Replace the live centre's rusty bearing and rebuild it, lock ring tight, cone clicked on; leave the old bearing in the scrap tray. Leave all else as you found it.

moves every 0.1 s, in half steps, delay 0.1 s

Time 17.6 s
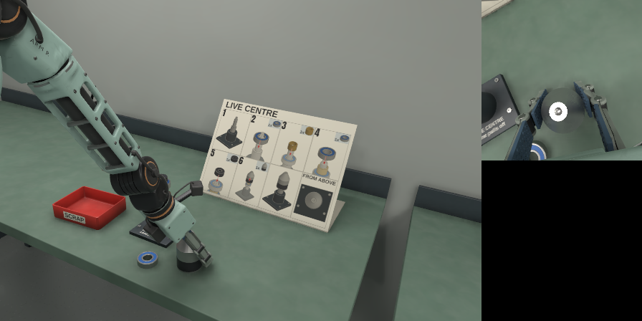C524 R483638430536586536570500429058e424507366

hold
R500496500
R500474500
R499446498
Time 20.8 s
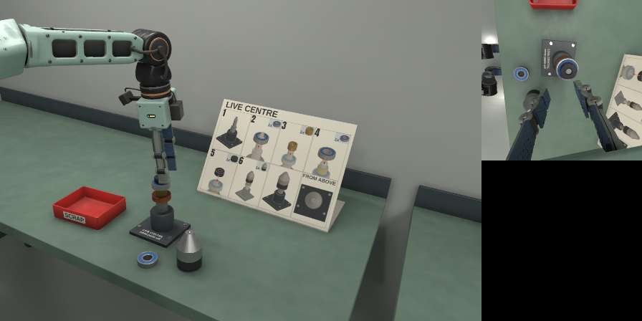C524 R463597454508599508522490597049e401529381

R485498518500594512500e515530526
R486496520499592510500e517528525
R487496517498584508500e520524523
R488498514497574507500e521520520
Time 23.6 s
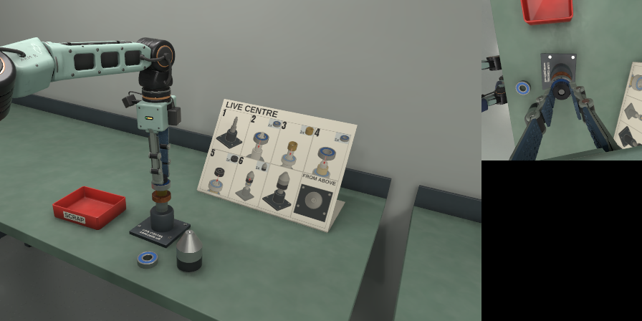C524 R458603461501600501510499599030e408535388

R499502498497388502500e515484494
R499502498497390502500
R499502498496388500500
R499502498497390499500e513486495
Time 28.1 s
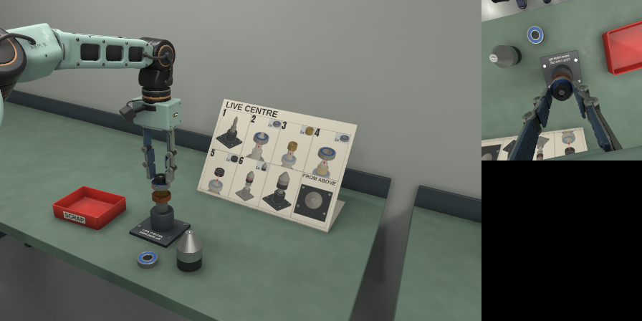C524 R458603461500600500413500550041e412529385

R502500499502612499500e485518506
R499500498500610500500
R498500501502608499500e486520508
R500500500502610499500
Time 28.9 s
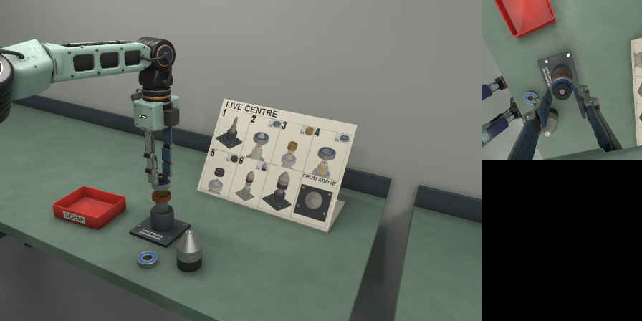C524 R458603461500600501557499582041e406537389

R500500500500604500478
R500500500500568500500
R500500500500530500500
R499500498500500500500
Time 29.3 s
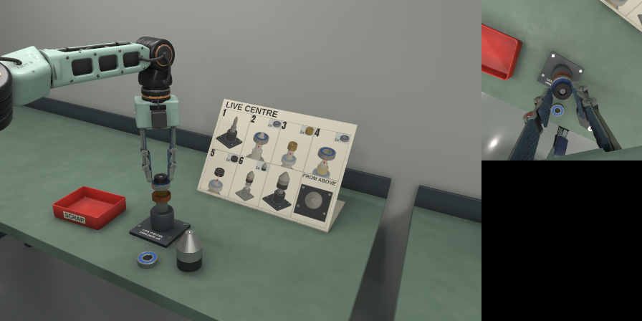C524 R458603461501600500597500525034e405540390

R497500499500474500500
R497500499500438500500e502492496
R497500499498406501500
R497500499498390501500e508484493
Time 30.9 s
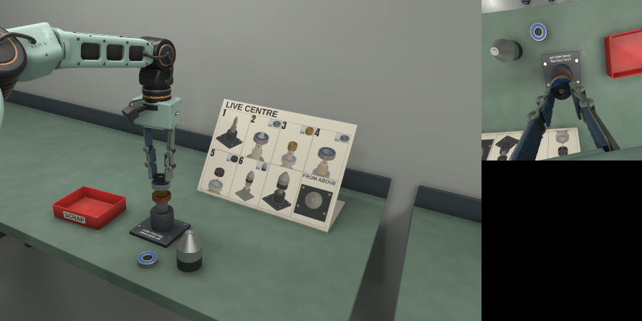C524 R458603461500600501402500522031e413528384

R498500497497386499500
R500500496497386499500
R501500497497388499500e518488494
R501500497497388499500
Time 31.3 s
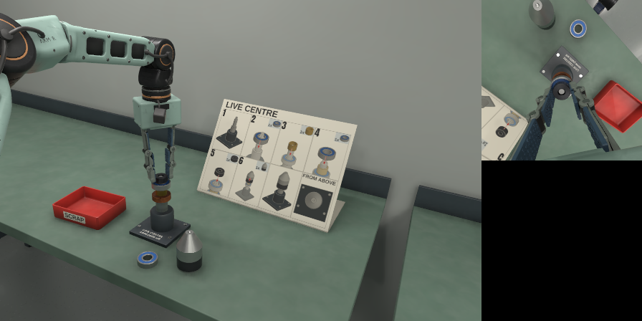C524 R457603461500600501418501442031e417524382

R501500497497388499500
R501500497498388501500e520488495
R501500497497388502500
R501500497496390500500
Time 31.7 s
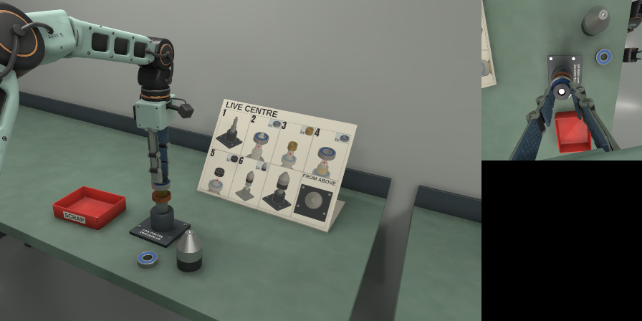C524 R457603461501600501488501401031e421521381

R502500499497388499500
R502500499497388499500e519494496
R502500499497398499500
R502500499497436499500
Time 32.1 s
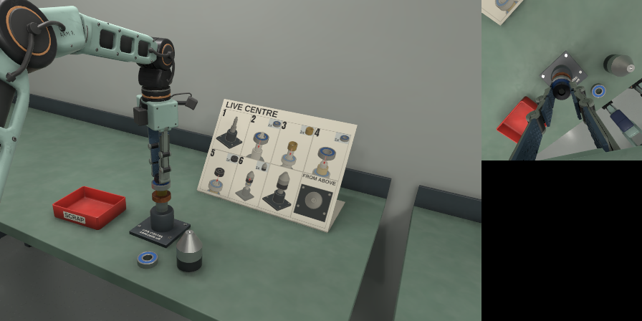C524 R457602461500600501566501425031e426519379

hold
hold
hold
R500500500500506500510
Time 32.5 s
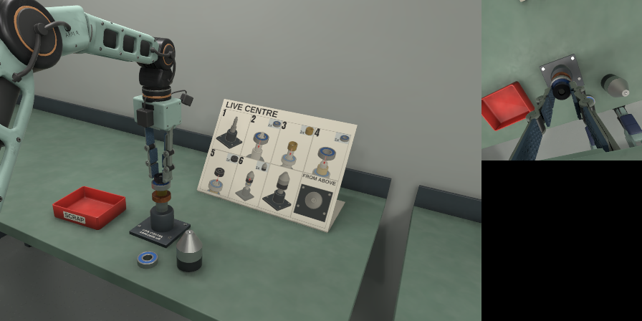C524 R457602461500600501585500447031e428518379

R500500500500518500500
R500500500499554498500
R498500501499590498500e477512509
R498500501500606500500
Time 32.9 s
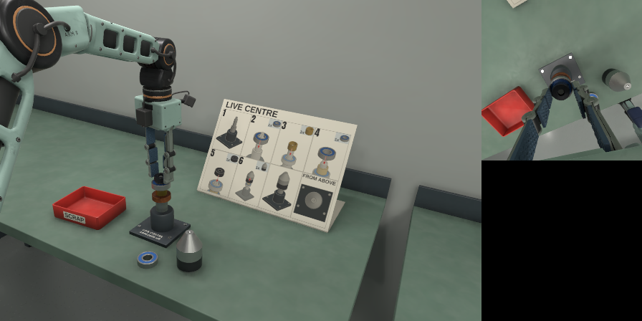C524 R458602460500600500572500431041e427518379

R498500501502610499500
R500500500502610499500e475510505
R499500498502612499500
R500500500502610499500
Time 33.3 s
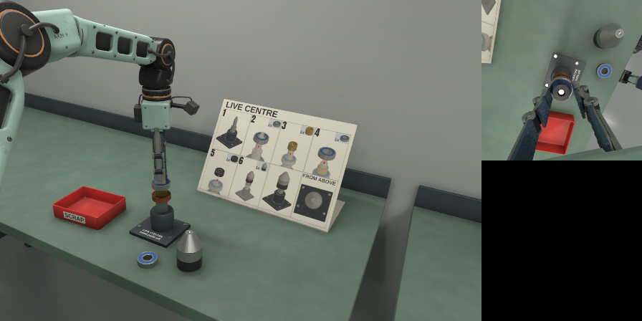C524 R458602460501600500499500400041e422521381

R500500500501610502500e480514510
R500500500501610502500
R498500501500610500500
R500500500502610499500e479516508
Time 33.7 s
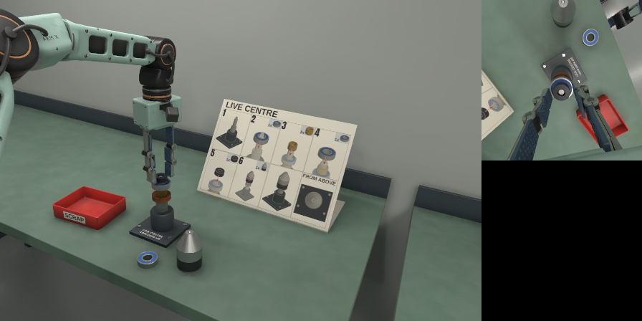C524 R457602460500600500426500433041e418523382

R500500500502610499500
R499500498500610500500
R500498500500610500500e483520510
R500500500502610499500
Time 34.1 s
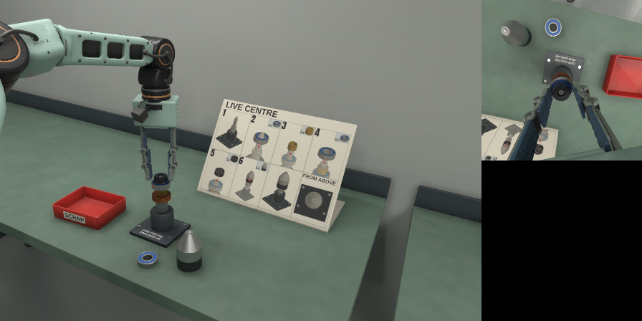C524 R457602460500600500401500510041e414527384

R498500501502610499500
R500500500502610499500e487518510
R502500499500610500500
R500502500501610502500e487522510
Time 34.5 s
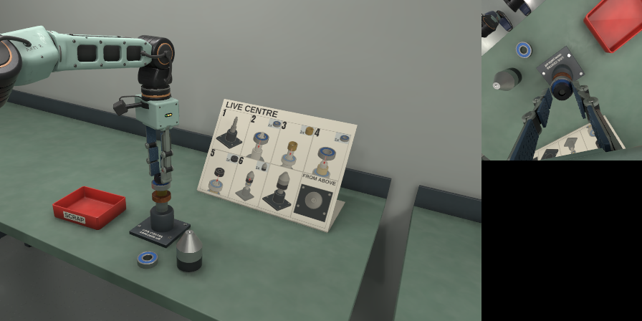C524 R458602460501600500441500581041e410531386

R500500500503610501500
R500500500502610499500
R500500500502610499500e489520509
R500500500500610500500
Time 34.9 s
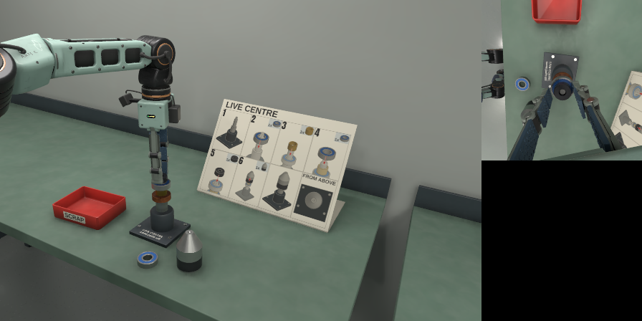C524 R457602460500600500519500598041e408534388

R498500501500610500500
R500500500502610499500e491520508
R500500500502604499478
R500500500500570500500
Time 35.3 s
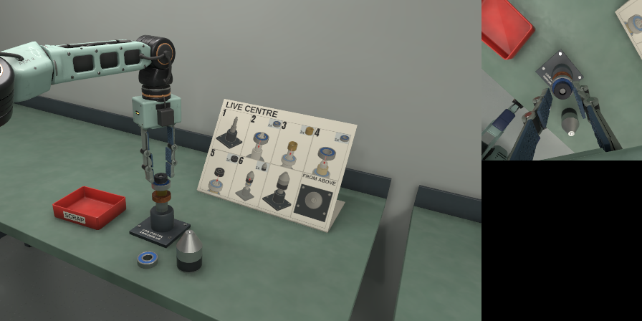C524 R457602461500600500585500552041e406539389

R500500500500530500500
R499500498500500500500
R497500499500474500500
R497500499498438501500e501494497
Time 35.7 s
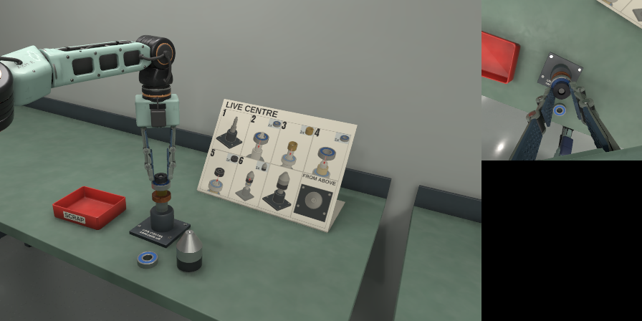C524 R458602461501600500597499523031e405540390

R497500499498406501500
R497500499498390501500
R497500499498388501500e509482492
R497500499497386502500
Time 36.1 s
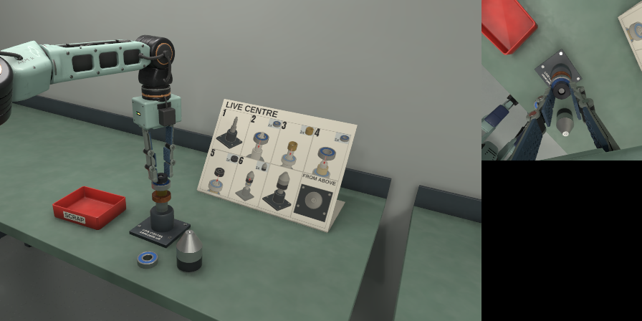C524 R458602461501600500567499574030e406537389

R496500498497386502500e511484496
R496500498497388502500
R496500498497386502500
R496500498497386502500e516484493
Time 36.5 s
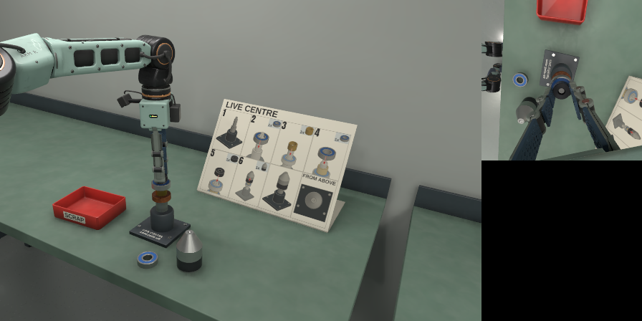C524 R458602461501600501490499599030e408533387

R496500498496386500500
R496500498496386500500
R498500497496388500500e515484494
R498500497496388500500
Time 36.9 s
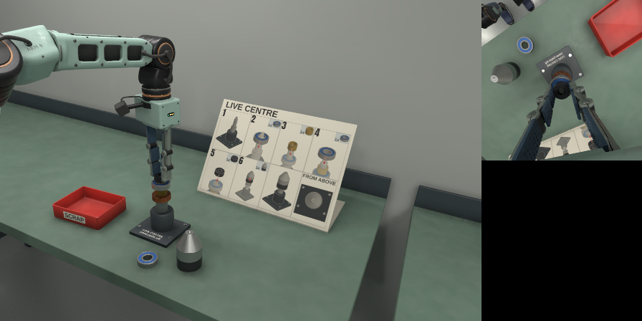C524 R458602461501600501419500559030e412529385

R498500497497388499500
R498500497498386501500e515484491
R500500496497388499500
R500500496497388499500
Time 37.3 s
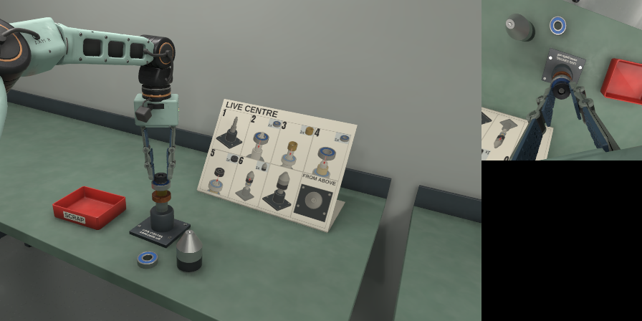C524 R458602461500600501402500480030e415526384

R500500496496388500500
R501500497496386500500e520490495
R501502497498386501500
R501502497498388501500
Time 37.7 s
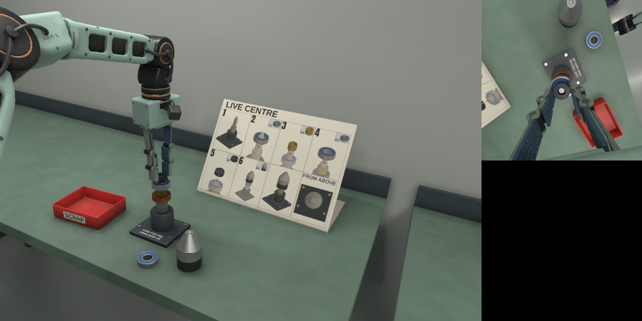C524 R457602461501600501449501414030e419522382

R501502497496390500500e520494495
R502502499496390500500
R502502499497390499500
R502502499498390501500e520492495
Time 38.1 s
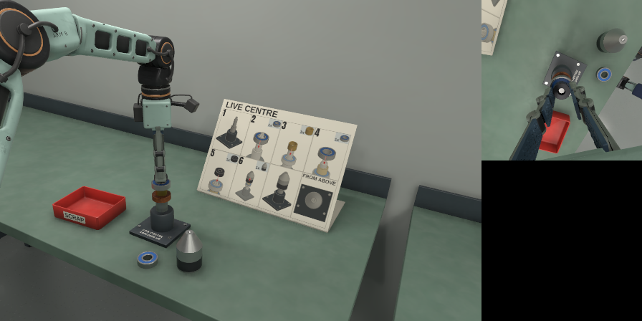C524 R457602461501600500530500405030e424520380

R502502499498396501500
R502502499497436499500
hold
R500502500500496500500
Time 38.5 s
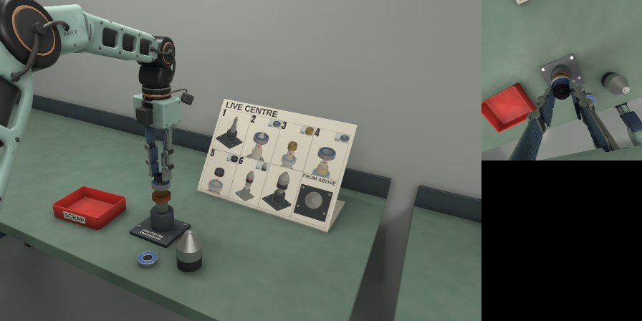C524 R457602461500600501584500445030e428518379

hold
hold
R500502500499506498511
R500502500500520500500
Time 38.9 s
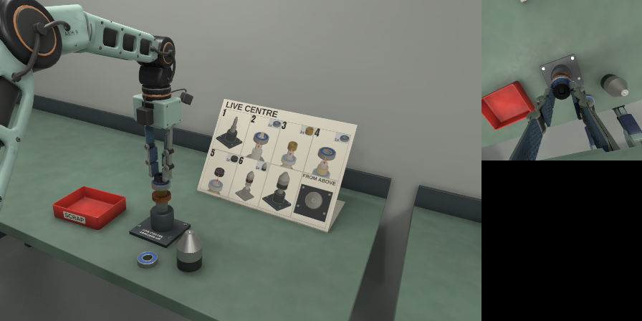C524 R457602460500600501585500447030e428518379

R500500500500556500500
R502498499500590500500e479510508
R498500501502606499500
R498500501502610499500
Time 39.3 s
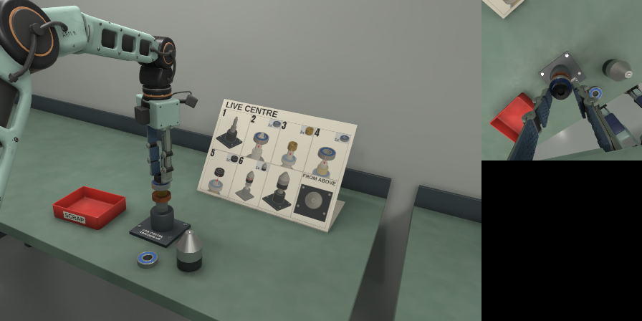C524 R458602460500600500558500418041e426519380

R500500500502610499500
R500500500500610500500e477514509
R498500501500608500500
R498500501502610499500
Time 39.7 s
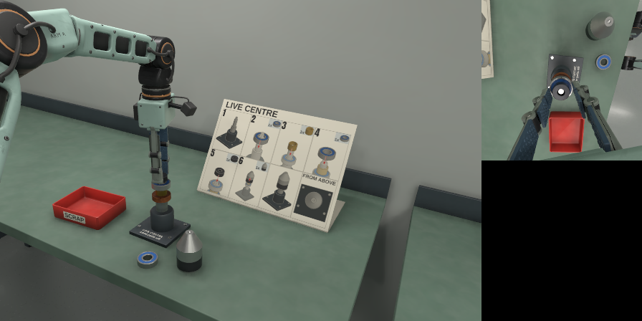C524 R458602460500600500479500402041e421521381

R500500500502610499500e479514508
R500500500501610502500
R500500500500610500500e480518510
R500500500502610499500
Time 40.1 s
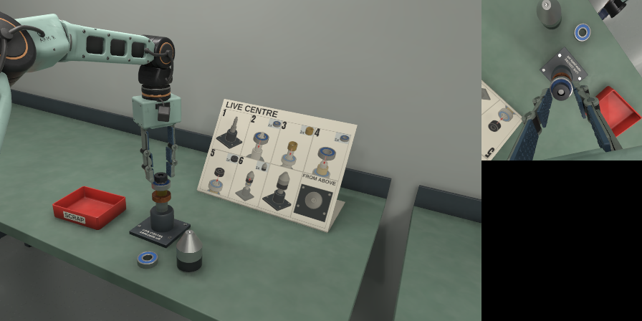C524 R457602460500600500413500450041e417524383

R498500501502610499500
R500500500502610499500e483520510
R502500499500608500500
R497500499501610502500
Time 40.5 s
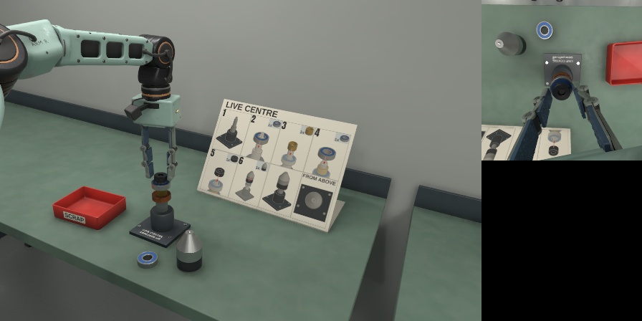C524 R458602460501600500405501530041e413528385

R500500500502610499500e485518509
R502502499502602499478
R500502500502570499500
R500500500500530500500
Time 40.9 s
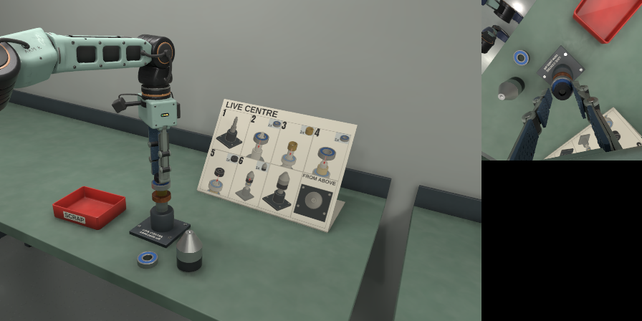C524 R457602460500600500456500590039e410532386

R502498499500500500500
R502498499500474500500
R502498499498438501500e507494496
R502498499498406501500
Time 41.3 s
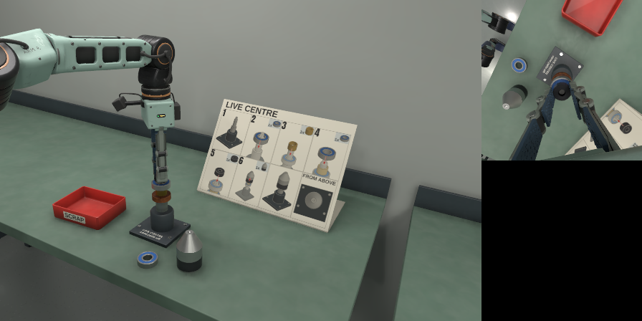C524 R457602461500600501460500592031e410531386

R500498500497394499500
R500498500497390499500e512486493
R500498500498390501500
R500500500498390501500
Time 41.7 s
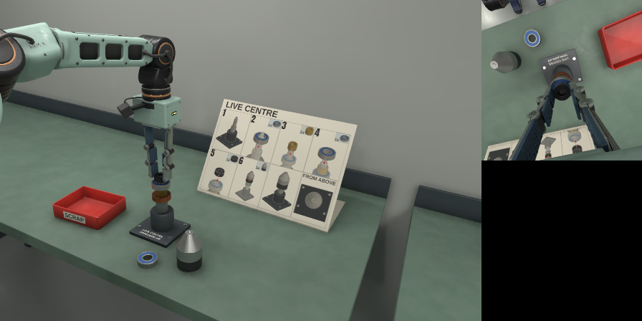C524 R458602461500600500408500540030e412528385

R500500500498388501500e514488492
R500498500498390501500
R498498501499390498500
R497498499500390500500
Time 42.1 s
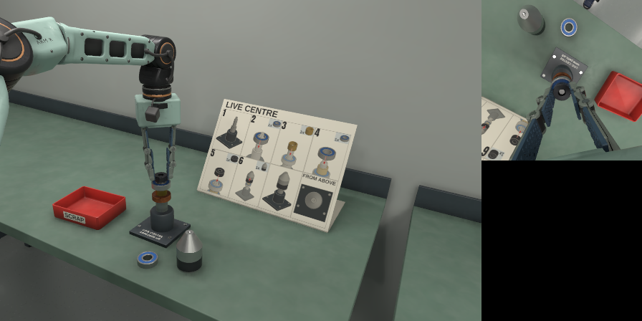C524 R458602461500600500409500459030e416525383

R497496499498390501500e518486491
R497496499498390501500
R497494499498388501500
R499494498498390501500e521488492
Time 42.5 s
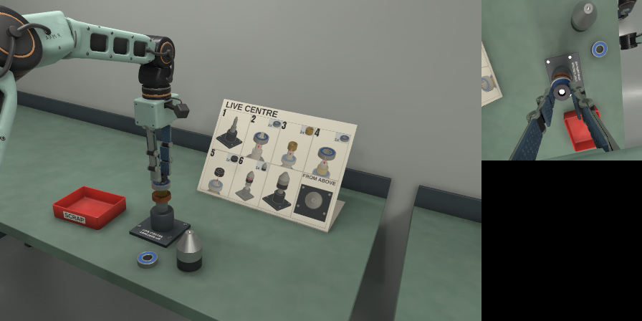C524 R458602461501600500468501405030e420522381

R499492498498390501500
R499496498498390501500
R499496498497392502500e520492495
R499496498498398501500
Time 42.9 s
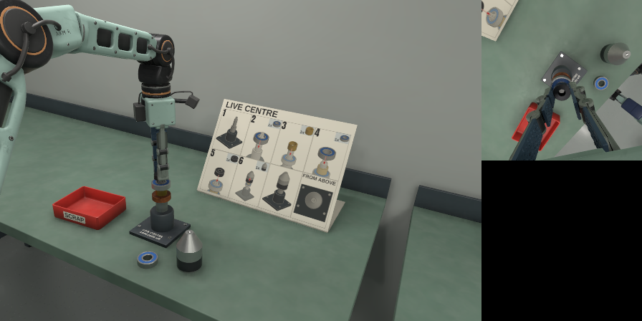C524 R458601461501600501549500413030e425519379

R499498498498436501500
hold
hold
hold
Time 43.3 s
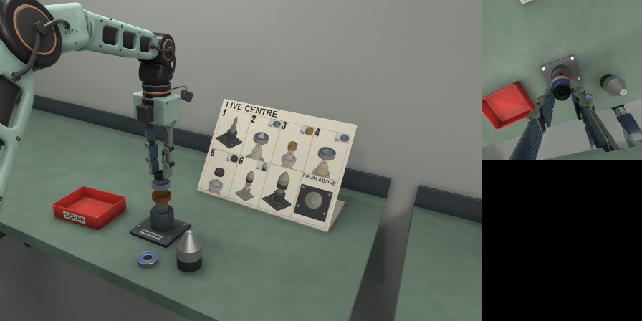C524 R458600461500600501585500447030e428518379

R513484490500504500500
R528472481500506500500
R558494465500512500500
R579530457498518501500
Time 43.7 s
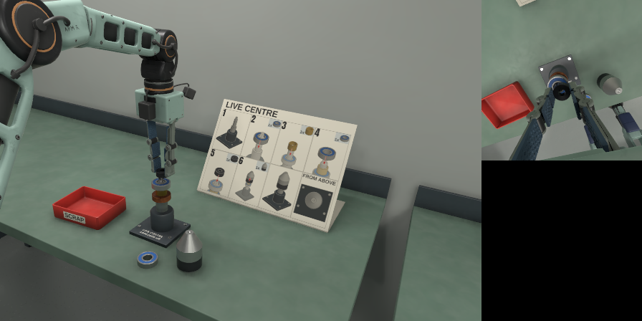C524 R460597459500600501584500445030e429516377

R584558457498520501500e545494490
R576570459500516500500e550496491
R556586469502512499500e549504496
R534598482502508499500e547512505
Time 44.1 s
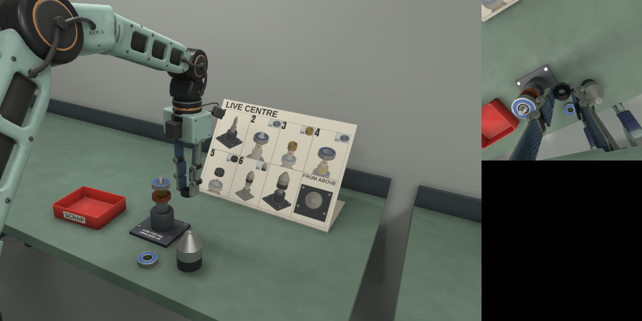C524 R477608450500600500576500435030e438515375

R514600492e540522513
R505596497e534526517
R500576500e527524514
R500552500e524516509
